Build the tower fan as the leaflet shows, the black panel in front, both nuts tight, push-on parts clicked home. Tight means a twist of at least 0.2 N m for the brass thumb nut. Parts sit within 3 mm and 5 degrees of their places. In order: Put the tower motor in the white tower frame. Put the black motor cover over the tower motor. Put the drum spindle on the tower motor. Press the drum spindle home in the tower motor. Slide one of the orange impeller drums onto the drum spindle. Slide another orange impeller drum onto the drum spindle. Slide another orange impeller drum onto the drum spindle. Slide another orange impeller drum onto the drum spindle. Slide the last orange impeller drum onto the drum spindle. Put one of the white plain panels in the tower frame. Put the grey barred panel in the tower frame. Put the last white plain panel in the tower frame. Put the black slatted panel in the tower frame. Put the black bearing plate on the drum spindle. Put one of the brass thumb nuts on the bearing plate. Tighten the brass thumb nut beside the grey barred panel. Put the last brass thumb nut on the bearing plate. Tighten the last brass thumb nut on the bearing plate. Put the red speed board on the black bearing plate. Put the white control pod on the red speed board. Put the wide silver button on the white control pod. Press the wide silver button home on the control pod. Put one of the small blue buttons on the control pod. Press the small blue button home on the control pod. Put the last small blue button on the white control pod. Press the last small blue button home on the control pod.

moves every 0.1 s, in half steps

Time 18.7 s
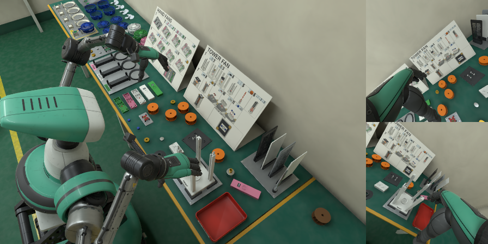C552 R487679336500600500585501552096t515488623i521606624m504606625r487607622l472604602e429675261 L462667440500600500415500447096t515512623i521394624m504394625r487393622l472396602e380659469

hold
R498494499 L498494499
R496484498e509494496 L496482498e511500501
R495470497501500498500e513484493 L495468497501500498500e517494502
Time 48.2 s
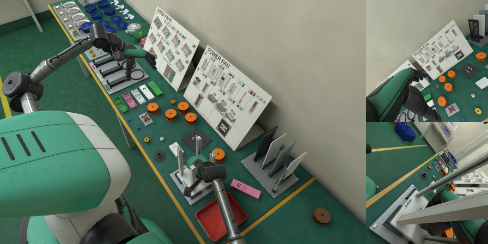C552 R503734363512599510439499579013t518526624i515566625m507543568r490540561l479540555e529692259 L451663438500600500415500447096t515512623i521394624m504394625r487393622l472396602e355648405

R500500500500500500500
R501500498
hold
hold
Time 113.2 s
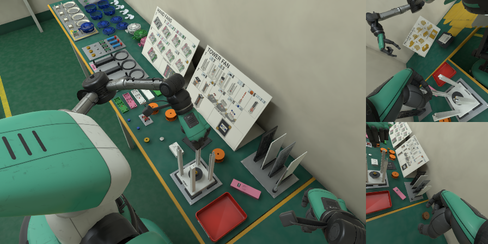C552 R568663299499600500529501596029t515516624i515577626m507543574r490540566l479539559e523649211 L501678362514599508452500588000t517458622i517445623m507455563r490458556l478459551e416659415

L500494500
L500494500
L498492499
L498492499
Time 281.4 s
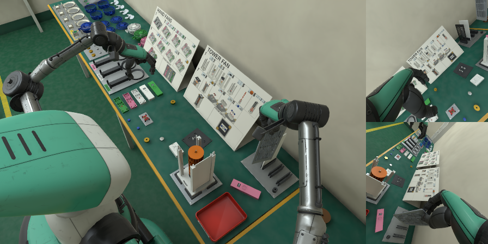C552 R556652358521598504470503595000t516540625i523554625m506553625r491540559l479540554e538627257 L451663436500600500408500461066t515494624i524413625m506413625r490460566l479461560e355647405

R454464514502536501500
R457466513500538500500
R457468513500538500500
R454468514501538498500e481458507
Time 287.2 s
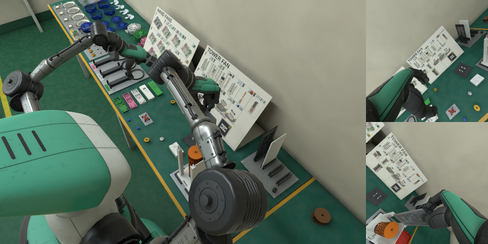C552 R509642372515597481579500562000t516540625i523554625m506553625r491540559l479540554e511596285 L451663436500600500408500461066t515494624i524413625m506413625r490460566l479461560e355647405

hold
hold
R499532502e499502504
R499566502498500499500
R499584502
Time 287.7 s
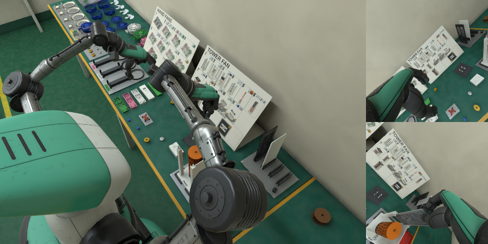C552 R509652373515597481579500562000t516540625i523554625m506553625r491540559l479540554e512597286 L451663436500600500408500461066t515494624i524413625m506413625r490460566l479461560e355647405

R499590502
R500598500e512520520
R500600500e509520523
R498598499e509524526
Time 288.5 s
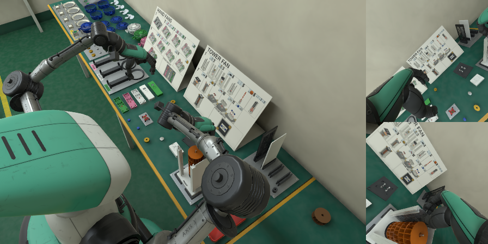C552 R509688373515597481579500562000t516540625i523554625m506553625r491540559l479540554e517607295 L452664436500600500408500461066t515494624i524413625m506413625r490460566l479461560e355647405

hold
R500498500
hold
Rt502515494i499493497m500492496
Rt501505498i500498499m500497499
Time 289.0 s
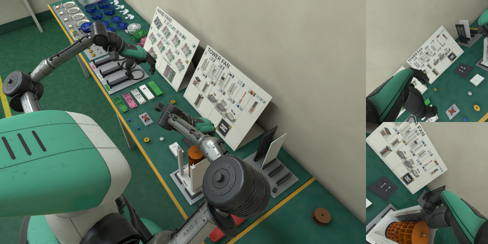C552 R509688373515597481579500562000t516540625i523555625m506553625r491540559l479540554e518608295 L452663436500600500408500461066t515494624i524413625m506413625r490460566l479461560e355647405

R500496500t500499500i500501500m500501500
R498492499t500499500
R498486499t500499500i500502500m500502500
R503470500500498500500t500498500i500502500m500502500
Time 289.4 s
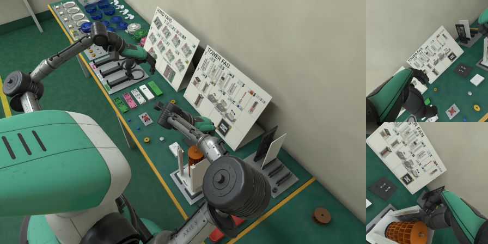C552 R509686373515597481578500562004t516537625i523557625m506555626r491540559l479540554e518608295 L451663437500600500408500461066t515494624i524413625m506413625r490460566l479461560e355647405

R513456500500494500500t500495500i500506500m500506500r500500501l500500501
R534466500500480500500t500492500i500508500m500509500r500500503l500499503
R552484500500468503500i500505500r500500504l500499504
R561498499500464503500l500500504e536514449
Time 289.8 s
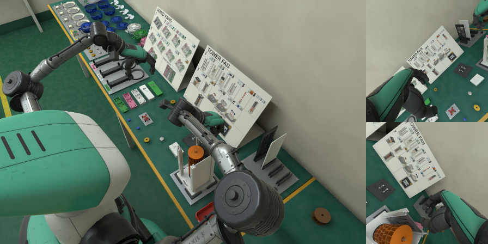C552 R517680373517597483567501574019t516530625i523564625m506564626r491540563l479539557e522608287 L451663436500600500408500461066t515494624i524413625m506413625r490460566l479461560e355647405

R562502501502464501500r499501503l500500502
R560504501500464500500r500500502l500500502
R557504501500464500500t499500500r500500502
R555502500502464501500i500501500
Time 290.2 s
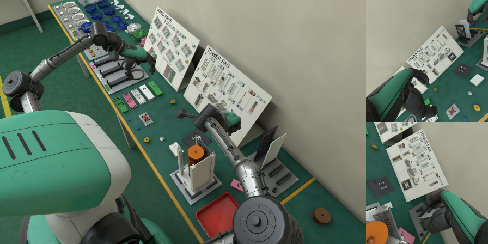C552 R530681373520597488545502590020t515529625i523564625m506564626r490540565l478539559e529612277 L451663436500600500408500461066t515494624i524413625m506413625r490460566l479461560e355647405

R557502501502464501500
R557502501502462501500e521528466
R557502501502462501500e519528469
R555502500502464501500e519532474
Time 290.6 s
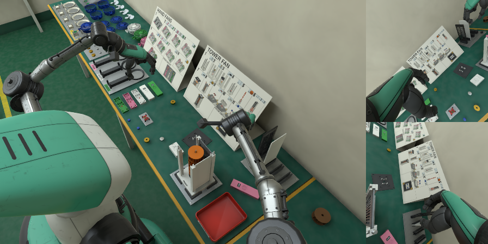C552 R542682374522597494518502598020t515529625i523565625m506564626r490540566l478539560e534619270 L452663436500600500408500461066t515494624i524413625m506413625r490460566l479461560e355647405

R557502501502464501500e518536481
R557502501503464500500
R558502500501464498500
R560500501500462500500
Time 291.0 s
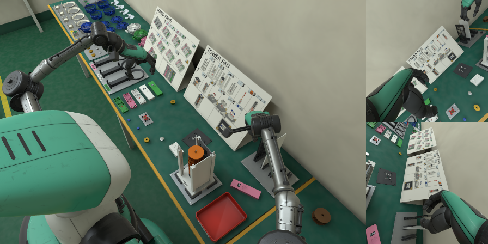C552 R555682374522598501491501600020t515529625i523565625m506564626r490540566l478539560e538627267 L452663436500600500408500461066t515494624i524413625m506413625r490460566l479461560e355647405

R560502501502462501500
R560504501502462501500
R560504501501464498500
R561504502501464498500
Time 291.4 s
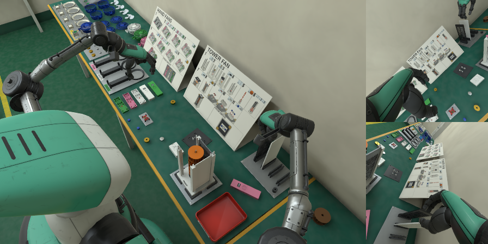C552 R568683375520598507464501593020t515529625i523565625m506564626r490540566l478539560e540636271 L452663436500600500408500461066t515494624i524413625m506413625r490460566l479461560e355647405

R558506502500464500500
R547518500500470500500
R533526502500480500500
R518520500
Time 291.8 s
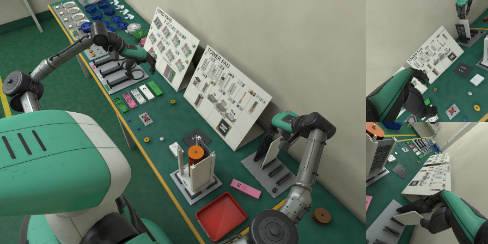C552 R576687375517598511447500585020t515529625i523565625m506564626r490540566l478539560e539643282 L452663437500600500408500461066t515494624i524413625m506413625r490460566l479461560e355647405

hold
R500498497500500497500
R498498499
hold
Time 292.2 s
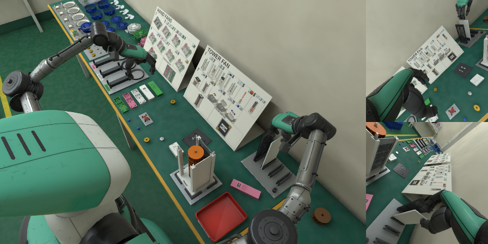C552 R577688375518598510447501585020t515529625i523565625m506564626r490540566l478539560e538643282 L451663436500600500408500461066t515494624i524413625m506413625r490460566l479461560e355647405

hold
R498518506497500500500
R497534510496498499500e494504519
R496540507
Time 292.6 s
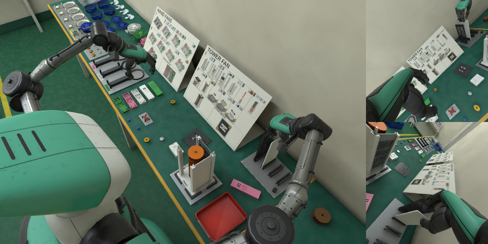C552 R576692377518598509446503584020t515529625i523565625m506564626r490540566l478539560e538644284 L452663436500600500408500461066t515494624i524413625m506413625r490460566l479461560e355647405

R500534500498500499500
R500522497
hold
hold
hold
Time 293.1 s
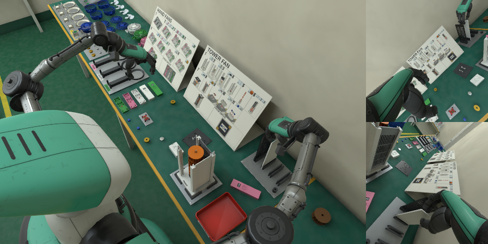C552 R576696376518598508446503584020t515529625i523565625m506564626r490540566l478539560e538646284 L452663436500600500408500461066t515494624i524413625m506413625r490460566l479461560e355647405

Rt500504500i500498500m500496500
R500500500t500506500i500496500m500494500
Rt500506499i500495500m500494499
Rt500506499i500495500m500494499
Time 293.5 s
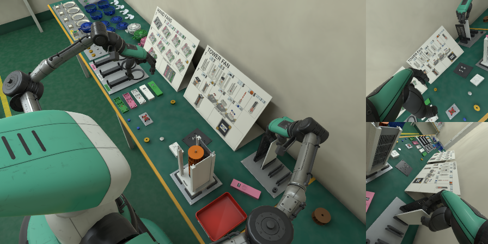C552 R576696376518598508446503584009t515535624i524560625m506558625r490540566l478539560e538646284 L452663436500600500408500461066t515494624i524413625m506413625r490460566l479461560e355647405

Rt500505500i500495500m500495500
Ri500495500m500496500
Rt500503500i500495500m500495500
Rt500499500i500495500m500500499
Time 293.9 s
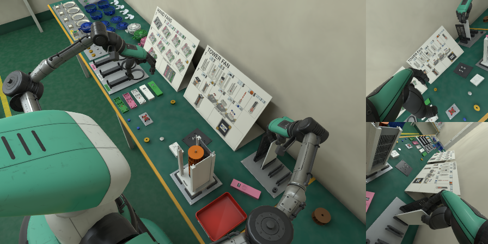C552 R576696376518598508446503584002t515538625i524555626m506554626r490540566l478539560e538646284 L451663436500600500408500461066t515494624i524413625m506413625r490460566l479461560e355647405

Rt501505498i500498499m500498498
Rt501513495i499497498m500495497r500501498l501500498
Rt502520492i498494496m499492496r500500497
Rt502520492i498491496m499490496r500500497l501500497
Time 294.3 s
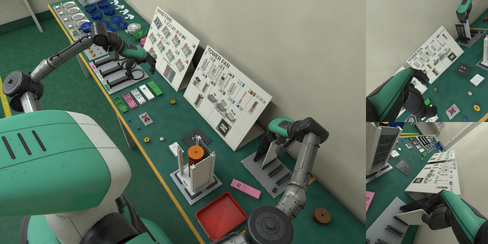C552 R576696376518598508446503584000t515540624i523554625m506554625r490540563l479539558e538646284 L452663436500600500408500461066t515494624i524413625m506413625r490460566l479461560e355647405

Rr500500497
Rr500500497l501500497
Ri498492497r500500497
Rm499491495r500500497l500500498
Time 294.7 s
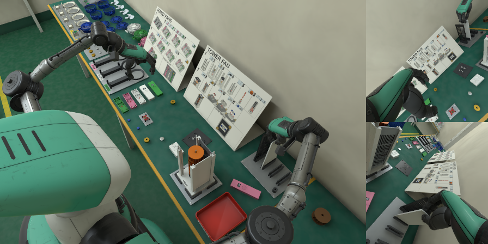C552 R576696376518598508446503584000t515540624i524554625m506553625r491540560l479539554e538646284 L452663436500600500408500461066t515494624i524413625m506413625r490460566l479461560e355647405

Rr500501497l500500498
Rt504519493
hold
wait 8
R500474500
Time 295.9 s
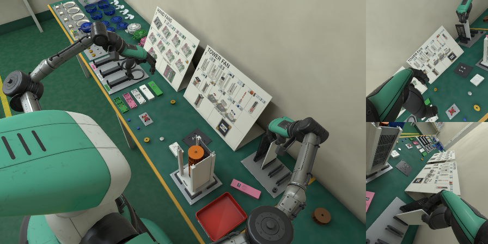C552 R576696376518598508446503584000t515540624i524554625m506554625r491541557l479539553e538646284 L452663436500600500408500461066t515494624i524413625m506413625r490460566l479461560e355647405

R498446499
R485426493
R469422481498500499500
R458416472e506456447
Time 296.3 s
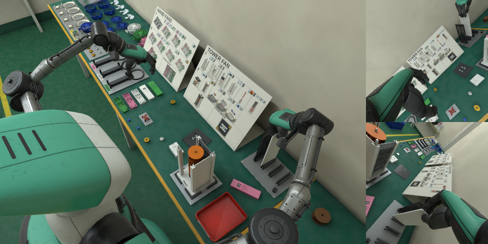C552 R573683375519598508446503584000t516540624i524554625m506554625r491541557l479539553e538640281 L452663437500600500408500461066t515494624i524413625m506413625r490460566l479461560e355647405

R452416467e504456446
R448416466e502460449
R444416470e495460454
R440416478502500501500e493458465
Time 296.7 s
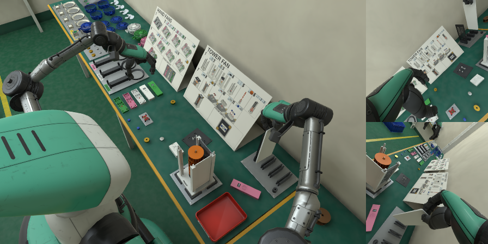C552 R562664368519598508447503585000t516540624i524554625m506553625r491541557l479539553e539630269 L452663436500600500408500461066t515494624i524413625m506413625r490460566l479461560e355647405

R436422482502500501500
R431420491
R428424499503500503500
R428426504504500501500
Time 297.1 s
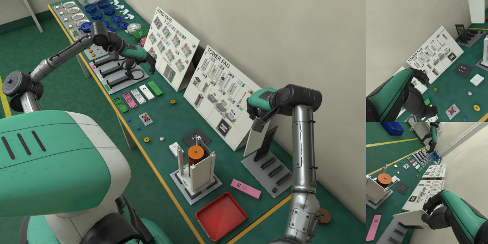C552 R548648366519598510447502585000t516540624i524554625m506553625r491541557l479539553e537624265 L452663436500600500408500461066t515494624i524413625m506413625r490460566l479461560e355647405

R428428504504500501500e484464497
R422432505504500501500e483464499
R417436505504500501500e483466501
R411448506504502501500e483468501
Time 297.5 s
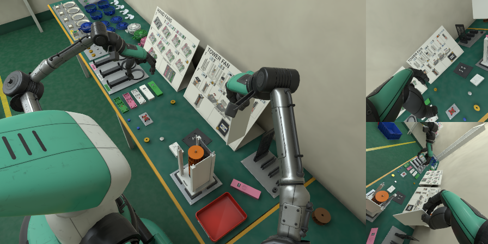C552 R531633367519597513447499585000t516540624i524554625m506553625r491541557l479539553e533616265 L452663436500600500408500461066t515494624i524413625m506413625r490460566l479461560e355647405

R405462506504502501500e483470499
R400482507504500501500e486476498
R398494505504500501500e487480500
R398504505504500501500e486480504
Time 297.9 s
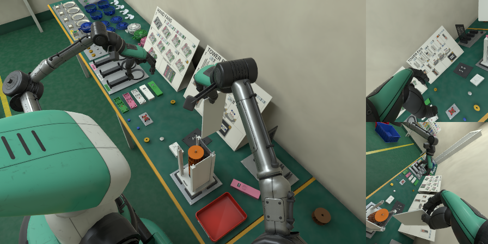C552 R510628369519597516448496585000t516540624i524554625m506554625r491541557l479539553e530610264 L451663436500600500408500461066t515494624i524413625m506413625r490460566l479461560e355647405

R405510506504500501500e485480505
R431520504
R459528502502500501500
R483520501
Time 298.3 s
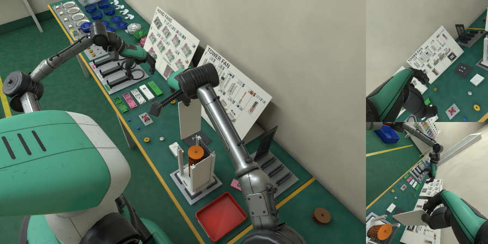C552 R494632370519597518448494585000t516540624i524554625m506554625r491541557l479539553e528607265 L451663436500600500408500461066t515494624i524413625m506413625r490460566l479461560e355647405

hold
R501500498
hold
hold
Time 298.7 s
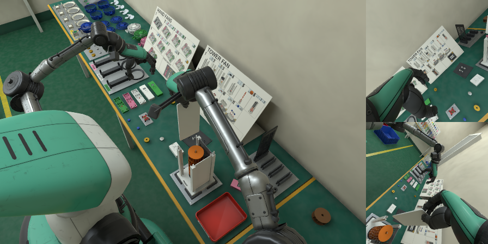C552 R494633370518597518448494585000t516540624i524554625m506553625r491541557l479539553e528608265 L452663436500600500408500461066t515494624i524413625m506413625r490460566l479461560e355647405

hold
hold
R500508500496494499500
R497518500491486498500
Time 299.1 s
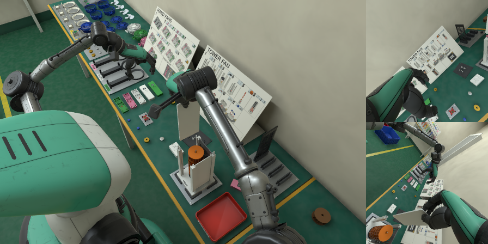C552 R494634370518597517447495585000t516540624i524554625m506553625r491541557l479539553e528608266 L451663436500600500408500461066t515494624i524413625m506413625r490460566l479461560e355647405

R497526500
R500528500
R501518498498500499500
hold
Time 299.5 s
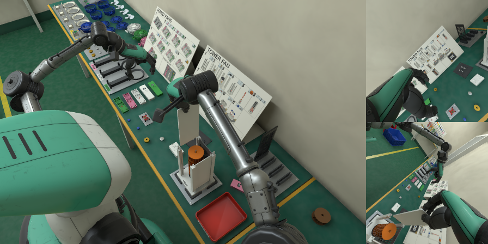C552 R494639370518597515443498582000t516540624i524554625m506553625r491541557l479539553e530610267 L452663436500600500408500461066t515494624i524413625m506413625r490460566l479461560e355647405

hold
hold
hold
hold
hold
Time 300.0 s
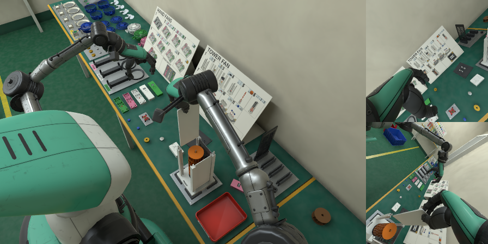C552 R494639370518597515443498582000t516540624i524554625m506553625r491541557l479539553e529610268 L452663436500600500408500461066t515494624i524413625m506413625r490460566l479461560e355647405

R495500496
R494500495
hold
hold
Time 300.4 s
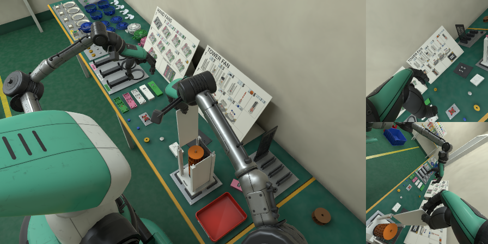C552 R493639369518597515443498582000t516540624i524554625m506553625r491541557l479539553e529610267 L452663436500600500408500461066t515494624i524413625m506413625r490460566l479461560e355647405

hold
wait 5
R501502498
R501504498
R500504500
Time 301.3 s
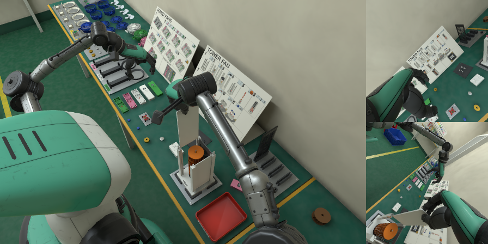C552 R493640369518597515443498582000t516540624i524554625m506553625r491541557l479539553e530610267 L452663436500600500408500461066t515494624i524413625m506413625r490460566l479461560e355647405

R500504500
R500504500
R500506500
R498508499
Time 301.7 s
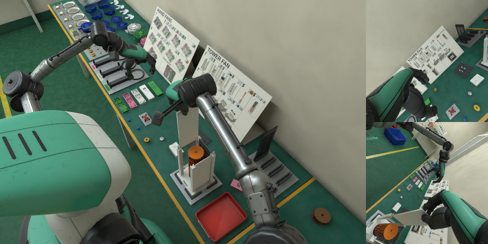C552 R493641369518597515443498582000t516540624i524554625m506553625r491541557l479539553e530611267 L451663436500600500408500461066t515494624i524413625m506413625r490460566l479461560e355647405

R498508499e500498494
R500510500e500498494
R500508500
hold
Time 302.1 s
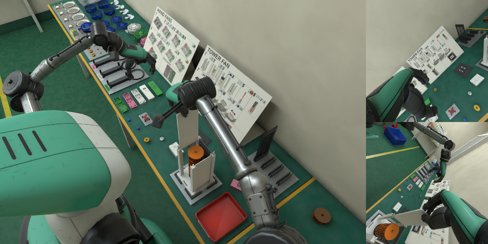C552 R493643369519597515443498582000t516540624i524554625m506553625r491541557l479539553e530611267 L451663436500600500408500461066t515494624i524413625m506413625r490460566l479461560e355647405

hold
hold
R500524500
R502552501499498502500
R502570501
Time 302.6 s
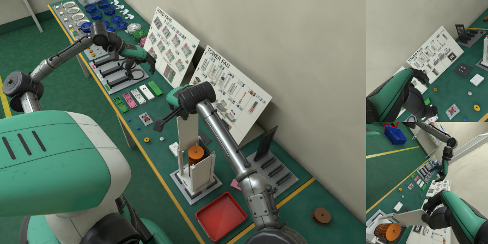C552 R493649369518597515442498582000t516540624i524554625m506553625r491541557l479539553e531613267 L451663436500600500408500461066t515494624i524413625m506413625r490460566l479461560e355647405

R502574501e511518499
R500580500e508514499
R498580499e510518501
R498584499e510520503
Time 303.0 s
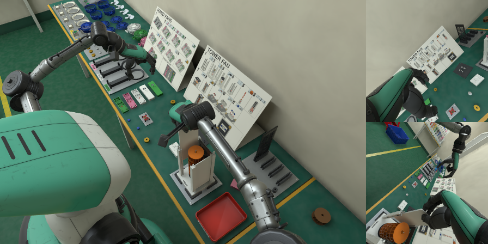C552 R493666370518597514442498582000t516540624i524554625m506553625r491541557l479539553e534617267 L451663436500600500408500461066t515494624i524413625m506413625r490460566l479461560e355647405

R500584500
R500580500
R501574498
R498560499e505514510
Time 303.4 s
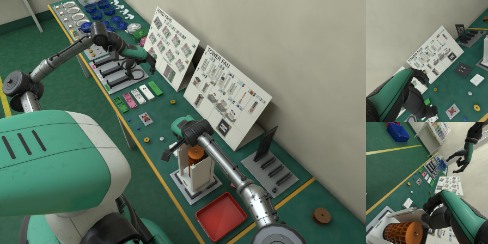C552 R494683369518597514442499581000t516540624i524554625m506554625r491541557l479539553e536622269 L452663436500600500408500461066t515494624i524413625m506413625r490460566l479461560e355647405

R498540499e501506508
R500520500e500504506
Re501500498
hold
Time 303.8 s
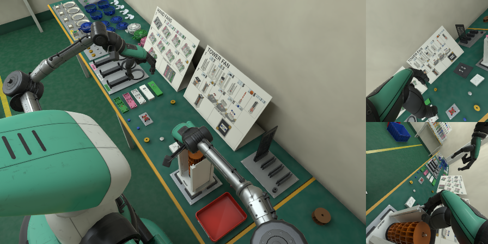C552 R494689370518597515442498581000t516540624i524554625m506553625r491541557l479539553e536623270 L452663437500600500408500461066t515494624i524413625m506413625r490460566l479461560e355647405

R498498499
Rt503514495i499494498m499493497
Rt501505499i500498499m500498499
R498496499t500499500i500501500m500501500
Rt500499500
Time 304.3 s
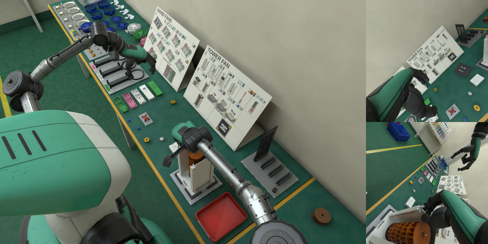C552 R493689369518597515442498581001t516539625i524555625m506555625r491541557l479539553e536622270 L452663436500600500408500461066t515494624i524413625m506413625r490460566l479461560e355647405

R500492497t500499500i500502500m500502500
R500474497t500498500i500502500m500502500
R506456500t500495500i500506500m500506500r500500501l500500501
R532448506499502502500t500492500i500507500m500508500r500499504l500500503
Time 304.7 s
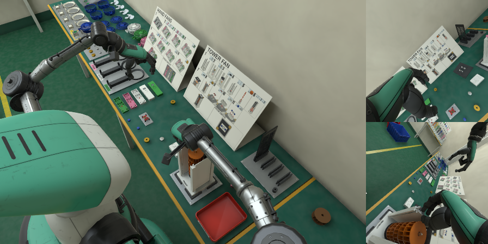C552 R494684369518597515442498581007t515536625i524558625m506558625r491541558l479539553e536622269 L451663436500600500408500461066t515494624i524413625m506413625r490460566l479461560e355647405

R563450512l500499503
R586460516r499500506l500499503e506512487
R597474519498502499500r499501504l500500502
R602488522r499501503
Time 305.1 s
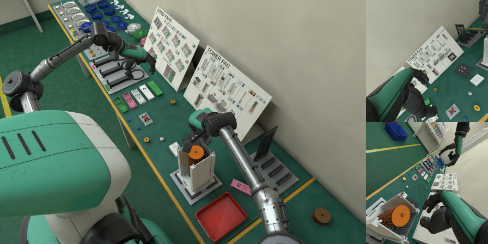C552 R510675373517598514443499582019t515530625i524564625m506564625r490540564l479538557e537624266 L452663436500600500408500461066t515494624i524413625m506413625r490460566l479461560e355647405

R602502522499502502500r500500502l501500502
R602510522499502502500e507526516
R602516519498504499500e504520520
R602518519l500501501e503522524
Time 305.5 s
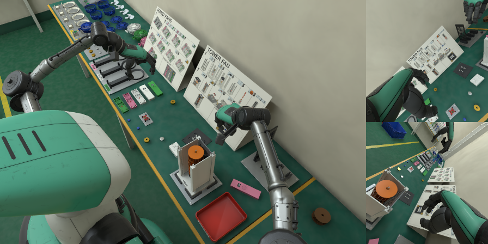C552 R533677377517598512445499583019t515530625i524564625m506564625r490540566l479538559e539630269 L452663436500600500408500461066t515494624i524413625m506413625r490460566l479461560e355647405

R601518520
R601518520500502500500
R602516522
R601518520498504499500
